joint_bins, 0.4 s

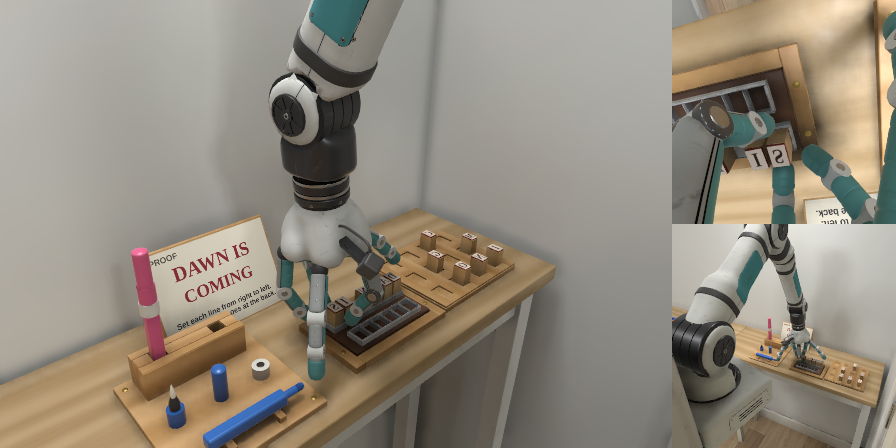R joints -15 51 99 -10 31 -13, 578 114 41, 1 -9 -100, 82 58 -4, 30, tips 0 -25 146, 98 -32 140, 13 18 147, -13 17 146, -112 -36 129. Torso joints 767. Base. Camera 118 361 420, 78 -43 -45, -47 -88 1

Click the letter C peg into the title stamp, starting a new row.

130 116 135 133 131 122 59 128 127 128 113 133 133 130 131 128 126 132 128 154 137 142 128 128 128 128
